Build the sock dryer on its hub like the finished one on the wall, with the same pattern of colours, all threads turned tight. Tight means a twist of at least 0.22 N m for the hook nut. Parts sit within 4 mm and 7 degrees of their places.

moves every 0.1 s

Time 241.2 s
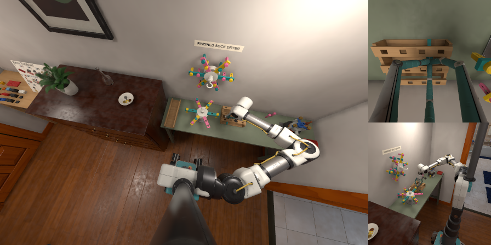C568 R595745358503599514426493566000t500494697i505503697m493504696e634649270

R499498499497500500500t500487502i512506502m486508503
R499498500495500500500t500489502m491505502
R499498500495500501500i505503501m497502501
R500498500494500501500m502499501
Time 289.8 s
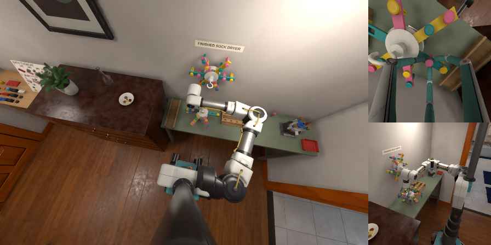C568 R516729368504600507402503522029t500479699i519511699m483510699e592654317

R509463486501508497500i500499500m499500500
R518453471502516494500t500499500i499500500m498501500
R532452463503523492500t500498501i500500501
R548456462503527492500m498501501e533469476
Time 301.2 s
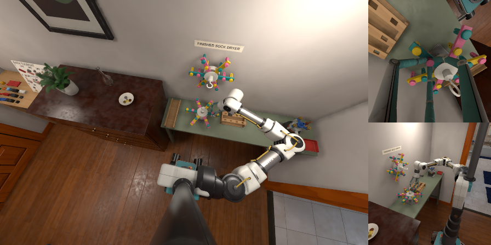C568 R556728361477597511403477497017t500486698i513508699m487508699e629657280

hold
hold
hold
R499502499t500507498i487493495m513493495
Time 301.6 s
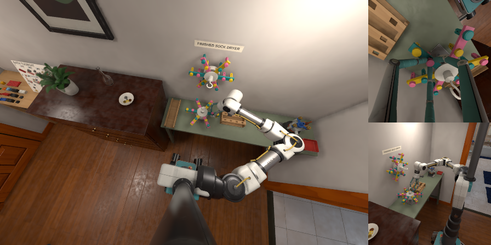C568 R556730361477597511403477497017t500487698i513509699m487509699e629658281

R499501499t500499500i500499500m500499500
Ri501500500m499500500
Rt500498500i501500500m499500500
Rt500497501i501500500m499500500
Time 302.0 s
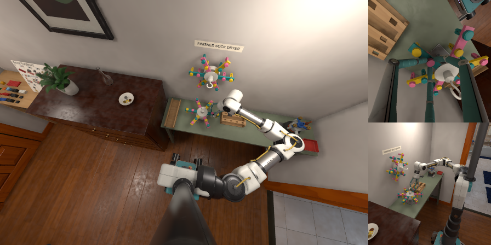C568 R556730361477597511403477497021t500486697i516510699m485510700e629658280

Rt500496501i501501500m498501500
Rt500493501i503501499m497501499
Ri502501499
R499496499t500492502m499500500
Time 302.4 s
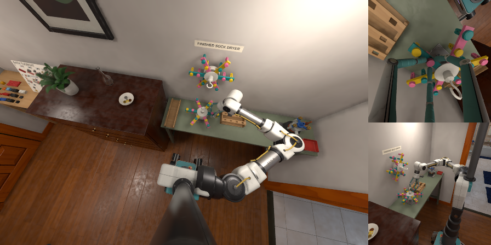C568 R556730361477597511403477497026t500484697i518511699m482511699e629658280

R499484499
R497476499t500493502
R491477499t500499500m499501500e499489503
R485486498t500501500i501500501
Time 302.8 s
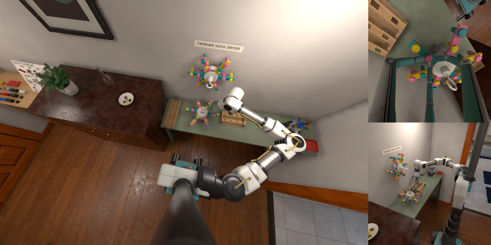C568 R555724360477597511403477497031t500477699i518511698m481511699e628655280

R482495499500500499500
R483500499t500500501i501500501m499500500
R488503499
R493505499
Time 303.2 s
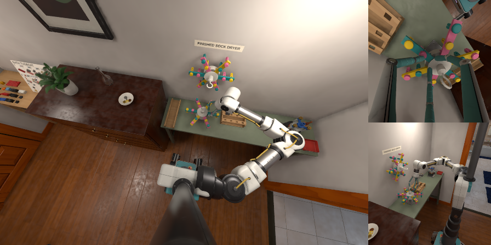C568 R550723360477597511403478497032t500478699i519511700m481512699e627654283

R497507499t500499500
R499509499
R499510499
R499510499
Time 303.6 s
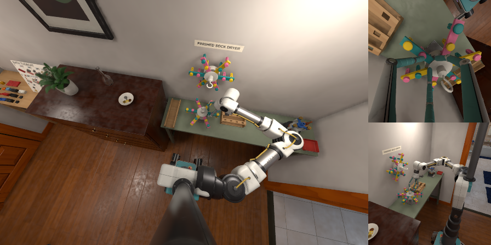C568 R550726360477597511403478497031t500479699i519511700m480512699e627655284

hold
R498506499
Rt500496502
Rt500495502
Rt500494503
